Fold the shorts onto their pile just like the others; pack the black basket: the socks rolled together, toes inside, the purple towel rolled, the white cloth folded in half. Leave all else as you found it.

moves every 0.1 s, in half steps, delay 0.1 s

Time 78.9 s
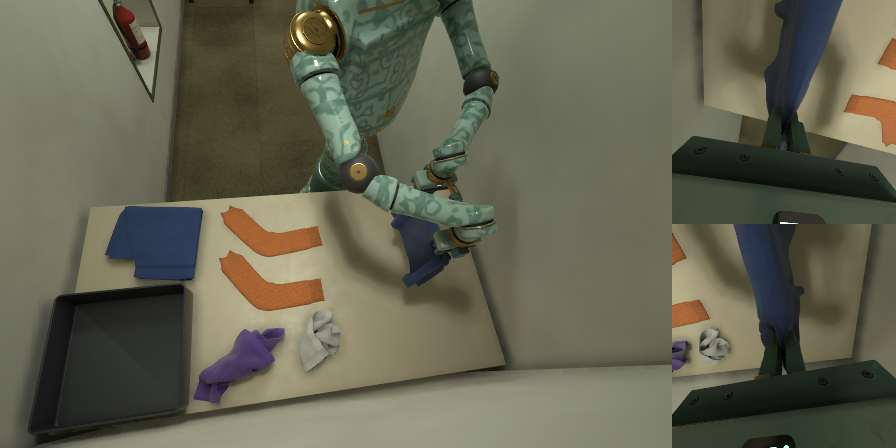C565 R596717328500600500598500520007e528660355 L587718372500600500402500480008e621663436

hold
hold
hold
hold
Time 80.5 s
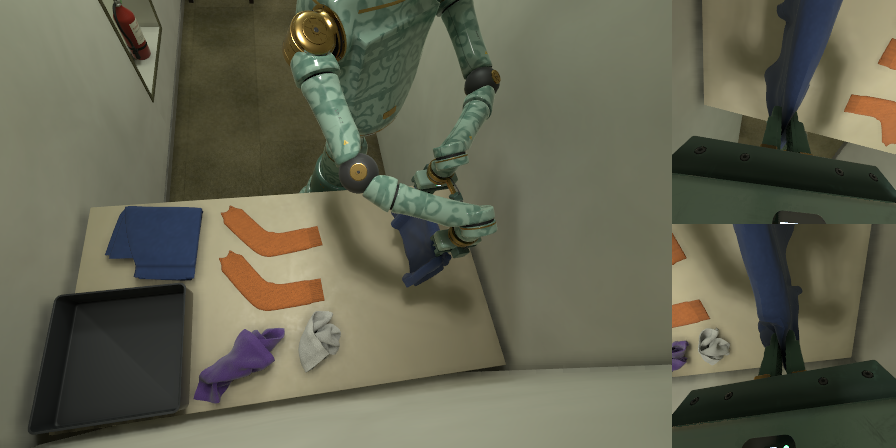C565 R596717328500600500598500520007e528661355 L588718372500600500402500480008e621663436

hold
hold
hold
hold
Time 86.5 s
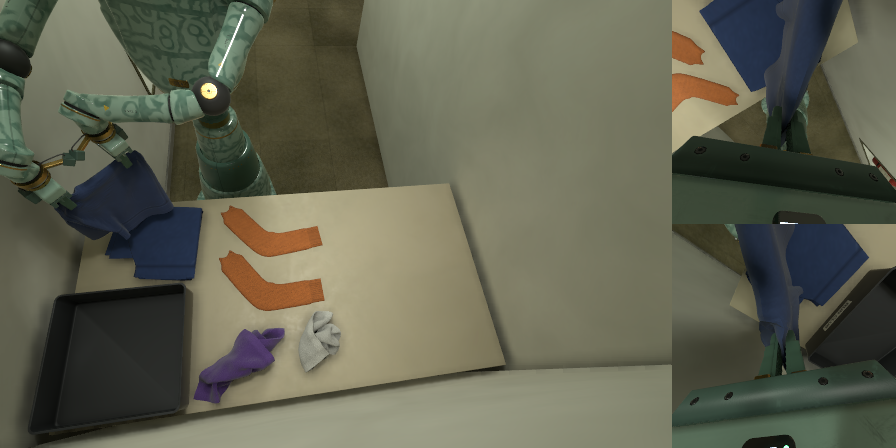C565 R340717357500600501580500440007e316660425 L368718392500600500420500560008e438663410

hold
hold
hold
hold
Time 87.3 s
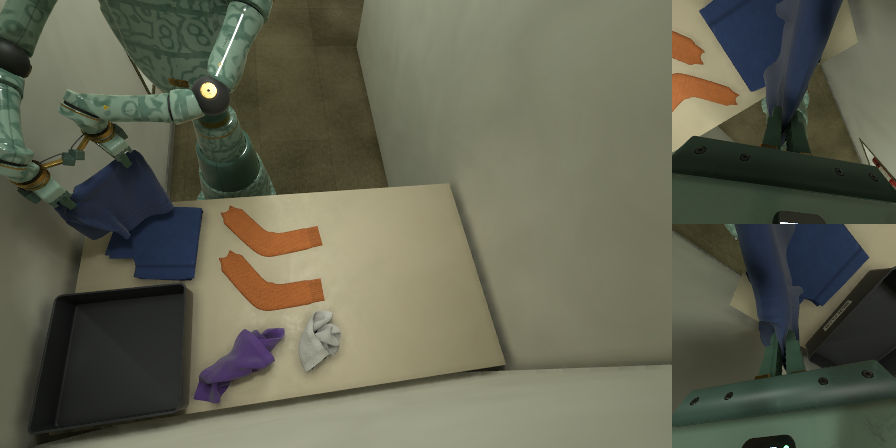C565 R340717357500600501580500440007e316660425 L368718393500600500420500560008e438663410

hold
hold
hold
hold
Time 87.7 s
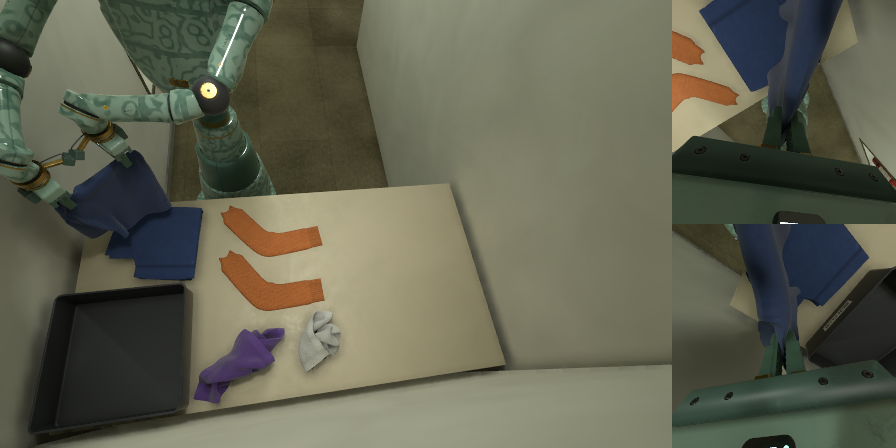C565 R340717357500600501580500440007e316660425 L368718393500600500420500560008e438663410

hold
hold
hold
hold
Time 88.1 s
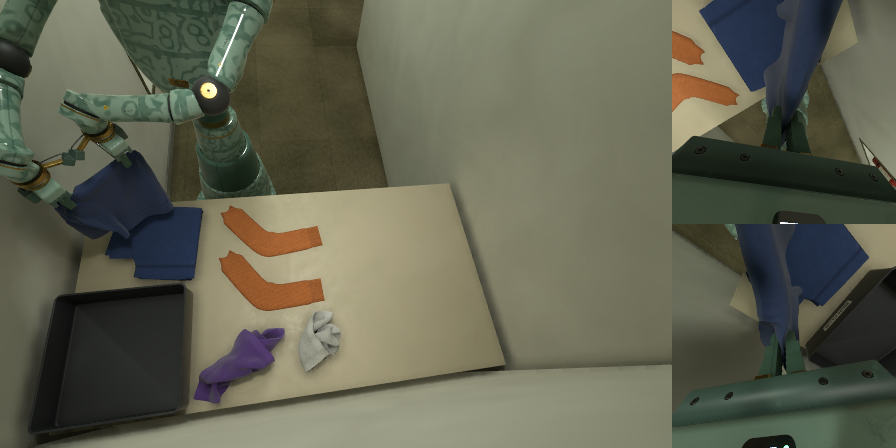C565 R340717357500600501580500440007e316660425 L368718393500600500420500560008e438663410

hold
hold
hold
R501496492497508497500 L510496484497508497500
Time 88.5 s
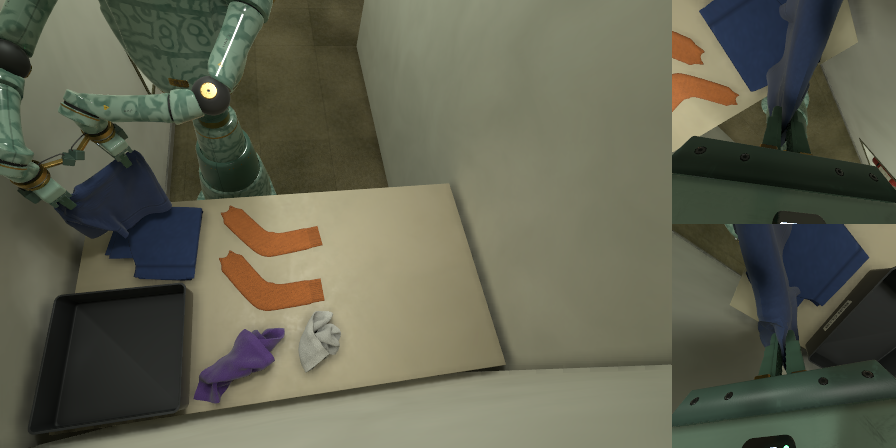C565 R340717357500600501580500440007e316660425 L368718393500600500420500560008e438663410

R503492482493516495500 L520492465495518494500
R502490477492520494500 L526488456492520494500
R505490478492520494500 L524488457491520492500
R505490478491522492500 L526488456491520492500
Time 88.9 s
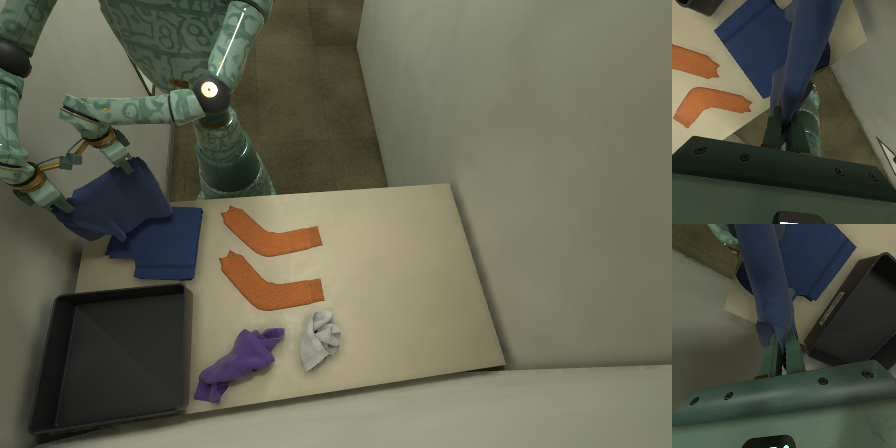C565 R341716353504600496572494431007e317660425 L372717385504600496428506569008e439662408

R503490479491520492500 L524488457491520492500
R503490479492520494500 L524488454491520492500
R505488478491520495500 L523488452492520494500
R505488478491520495500 L521490454491520495500
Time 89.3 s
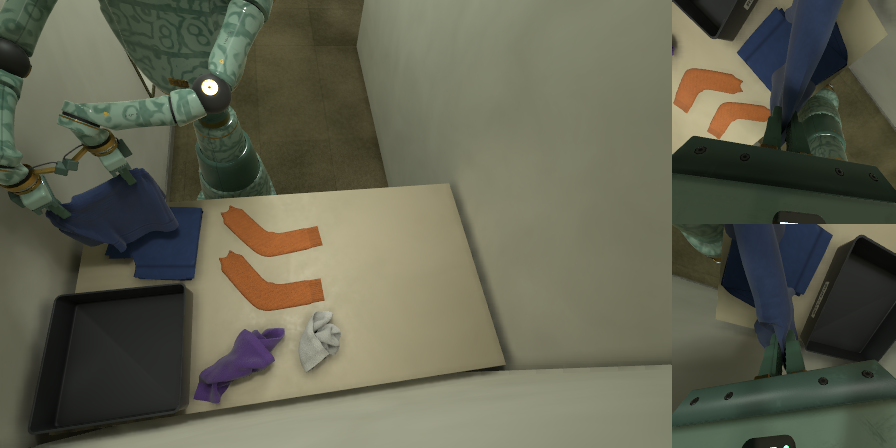C565 R342713347509599488559485421007e317659424 L378715374509599488441515580008e440659407

R505490478489520493500 L520490455489520493500
R505490478489520493500 L520488455489518493500
R503490482491518495500 L520488458491518495500
R501492489493512498500 L512492474495512497500
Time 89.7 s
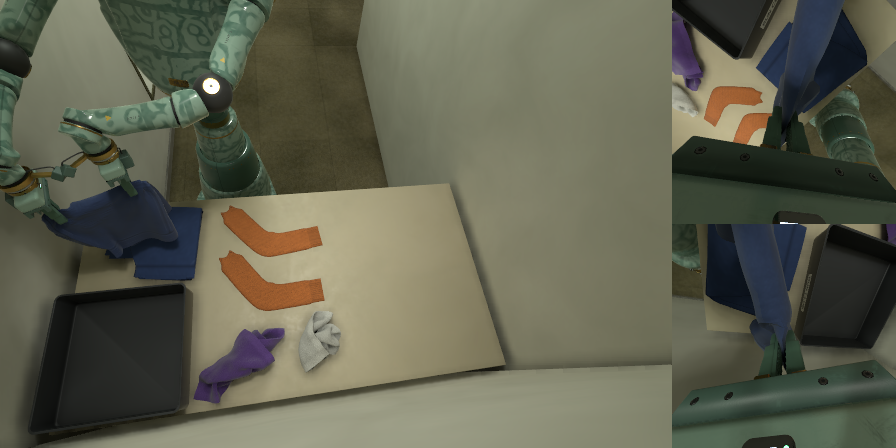C565 R343711342511597480546477414007e317659424 L382713364511597480454523586008e442657405

L505496491
R500498500
hold
hold
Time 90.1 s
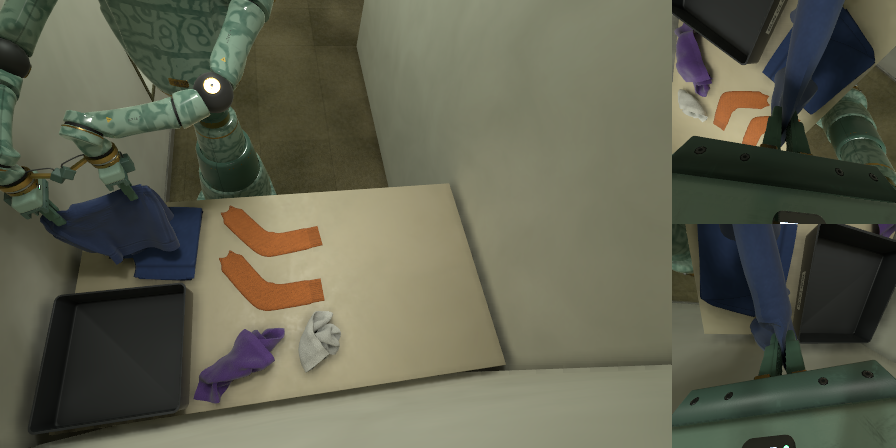C565 R343711342511597478544476414007e317659424 L382712362511597479455524586008e442657405

hold
hold
R500498503
hold
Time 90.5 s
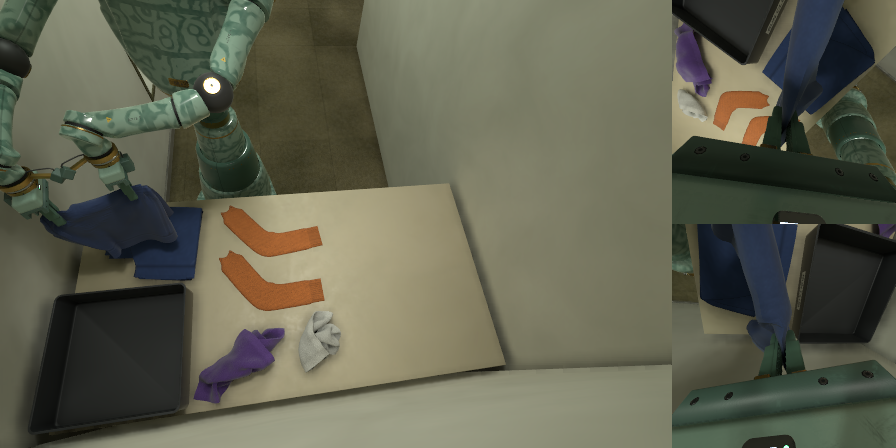C565 R343711342511597478544476414007e317659424 L383712362511597479455524586008e442657405

hold
R498498501
hold
hold
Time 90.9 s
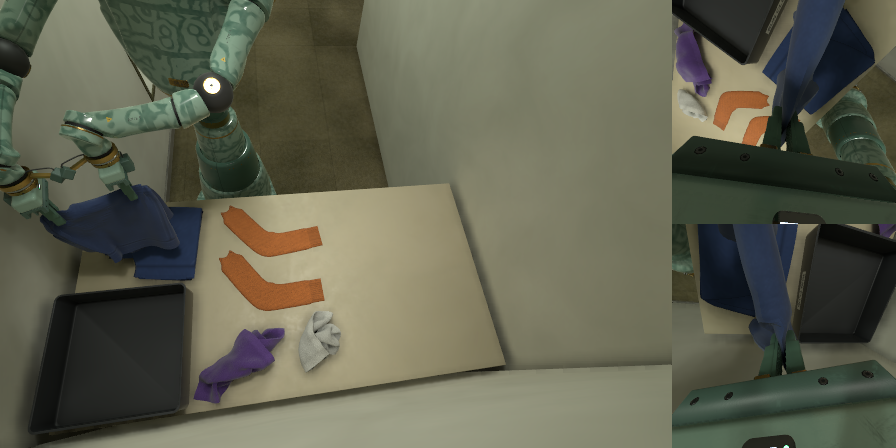C565 R343711342511597478544476414007e317659424 L382712362511597479455524586008e442657405

R502494493496508498500 L507494484496508498500
R504490483492516496500 L513490463489516496500
R506488479489518496500 L517488452488520495500
R508488481489520496500 L517488452489520496500
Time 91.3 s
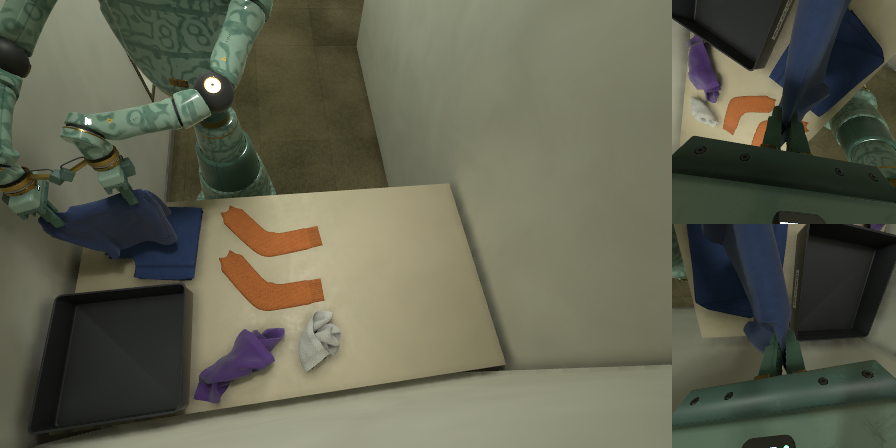C565 R343710339511596473536471411007e317659424 L385711356511596473464529589008e443655405

R506488482489520496500 L516486453489520496500
R505488481489520499500 L514488454487520497500
R506490482489520499500 L515488452487520497500
R508490481489518499500 L516488450487520497500
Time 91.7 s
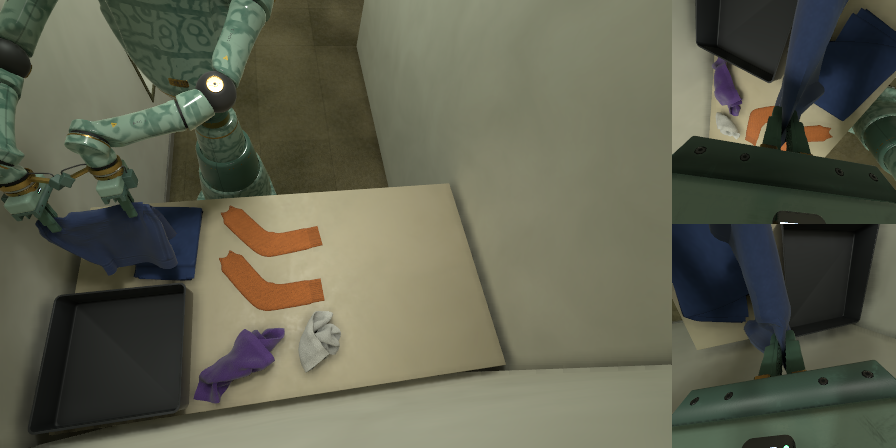C565 R345708335508593464522463410007e318659424 L388709345509593464478537590008e445654404

R508490481489518499500 L515486452489520499500
R508488481489520499500 L512486451489520499500
R509488482489520499500 L510486453489520499500
R509488482489518499500 L510488455489518499500
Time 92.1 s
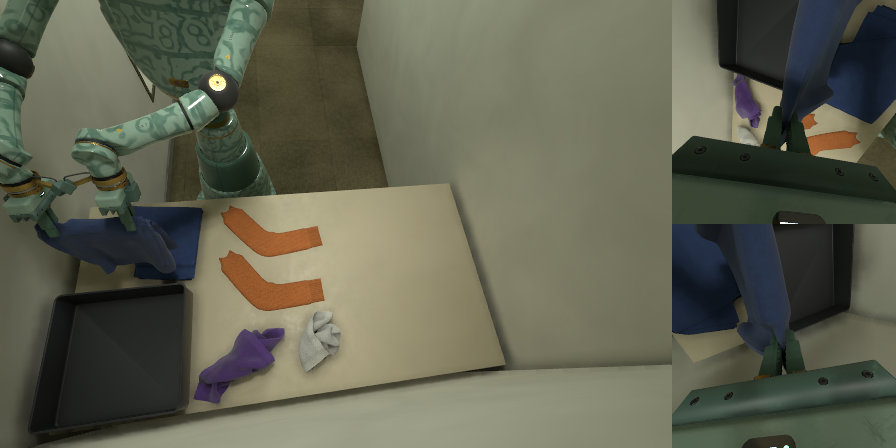C565 R346706331504590457510457410007e319659423 L390707336504590457490543590008e446653403

L508492472492510499500
R502496499497504500500
L500496500
hold
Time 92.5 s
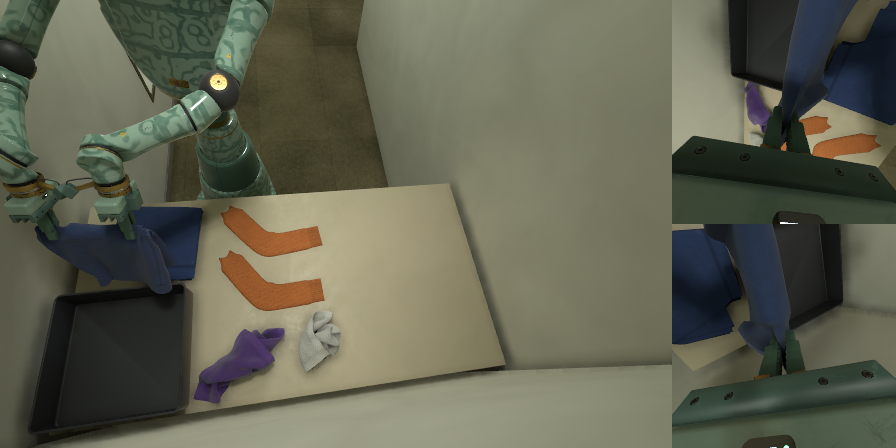C565 R347705329502588453504453412007e320659423 L392706331502588453496547588008e447652402

R498498501
hold
hold
hold
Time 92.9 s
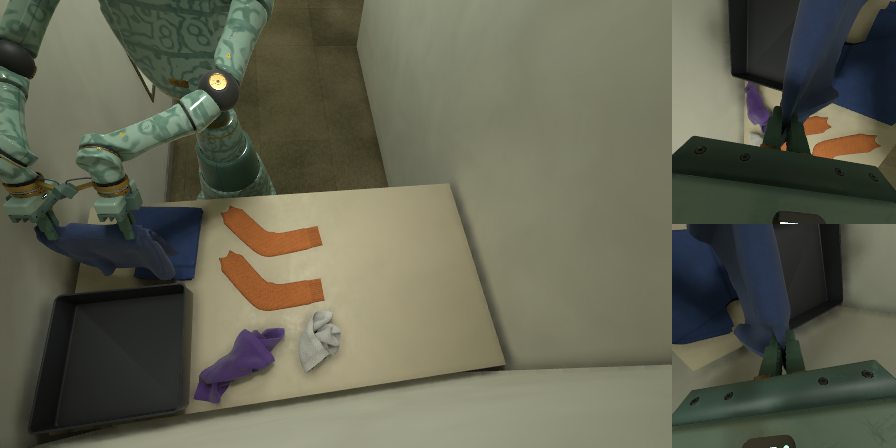C565 R347705329502588453504453412007e320659423 L391706331502588453496547588008e446652402

hold
hold
R500498487506500501500 L501500486504502499500
R501498476508500501500 L501500476507502499500
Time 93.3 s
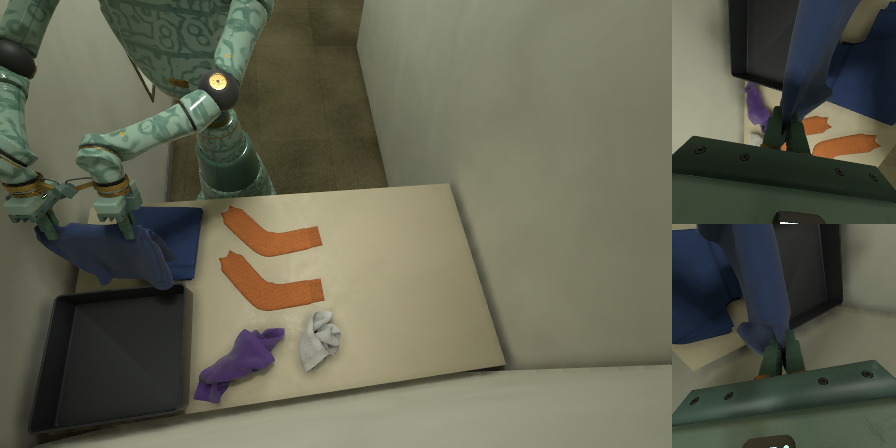C565 R347705329502588453504453412007e320659423 L391706330502588453496547588008e446652402

R502496480 L500498482
R501498494
R500498503500502500500
hold
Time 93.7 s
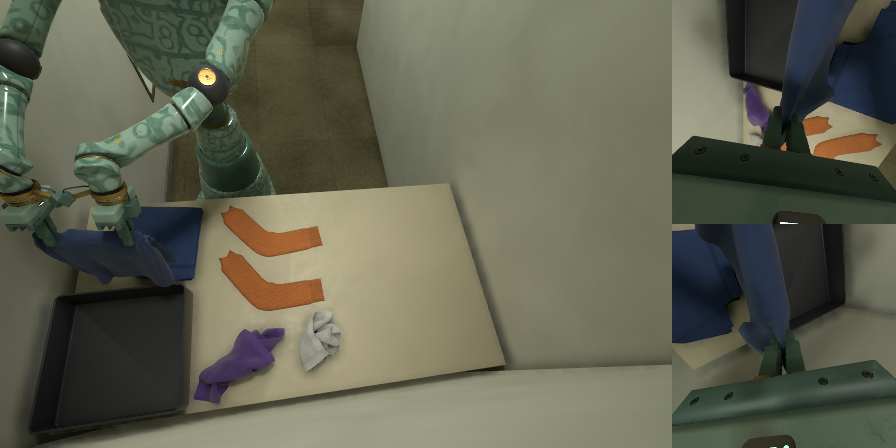C565 R347705325502590457504457410007e327655419 L392706327502590456497544590008e441649403

hold
hold
R500506500e500510500 L501506502e498514501
R500520503e504532502 L501520502e497538505
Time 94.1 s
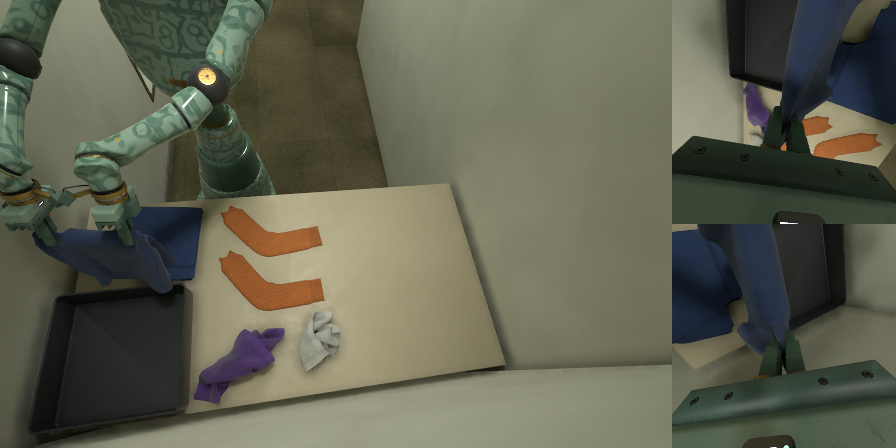C565 R347705325502590457503457410007e327655419 L392706327502590456497544590008e441649403

R500538503e508552504 L500538503e494558508
R500548500e510558502 L500548500e491564508
R500548500e508558501 L502548499e492564506
R500540500e504552502 L503540500e497558503
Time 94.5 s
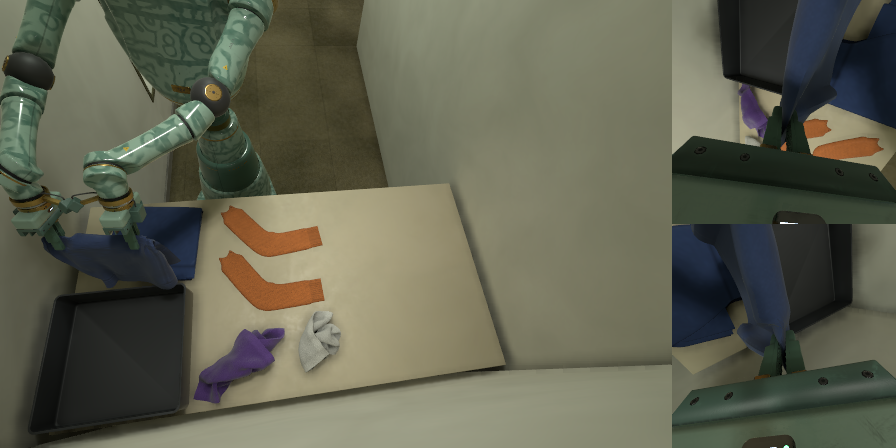C565 R347714325502590457503457410007e329664420 L392716327502590456497544590008e439660405

R498534501e503550500 L500534503e497554503
R500530503e503550500 L500530503e495554504
R501518502e502544499 L501516502e495550504
Re503524500 Le495528504
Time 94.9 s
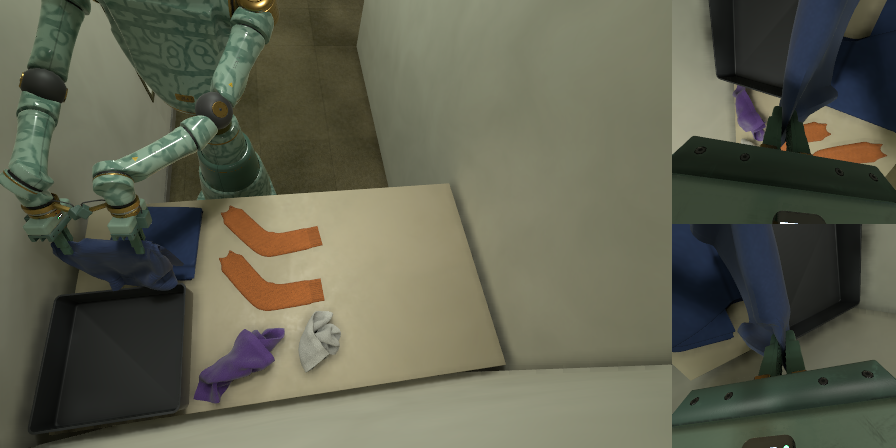C565 R347722325502590457503457410007e330678420 L391723327502590456497544590008e438675406

R501496502
L501496502
hold
hold
